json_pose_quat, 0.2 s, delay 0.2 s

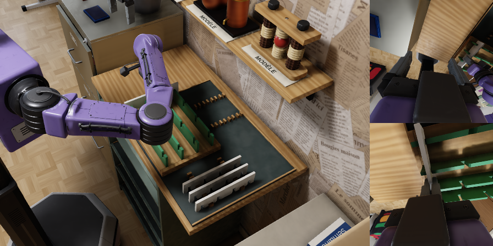R 464 -195 93, 0 0 -100, -23 -97 0, 7. L 537 40 284, 0 0 -100, 0 -100 0, 94. Base. Camera -134 -987 1019, 47 49 -74, 72 -69 0
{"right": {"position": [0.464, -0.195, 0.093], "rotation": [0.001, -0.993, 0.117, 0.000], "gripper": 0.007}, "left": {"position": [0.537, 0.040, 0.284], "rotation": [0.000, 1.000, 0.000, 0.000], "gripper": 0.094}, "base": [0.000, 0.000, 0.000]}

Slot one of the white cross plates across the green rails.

{"right": {"position": [0.464, -0.195, 0.076], "rotation": [0.001, -0.993, 0.116, 0.000], "gripper": 0.000}}
